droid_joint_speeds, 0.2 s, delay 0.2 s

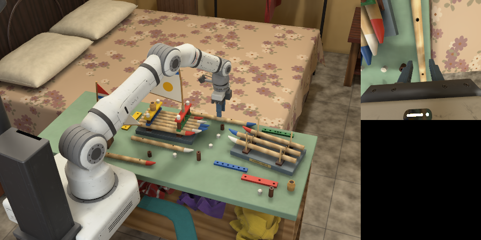R joints 11 67 58 0 55 -107, 757 -134 54, 1 0 -100, 99 10 1, 37. Torso joints 568. Camera -648 -779 1154, 69 42 -59, 48 -87 -6

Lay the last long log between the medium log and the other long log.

[0.00, 0.12, -0.05, 0.00, -0.08, 0.00, 0.67, 0.000]
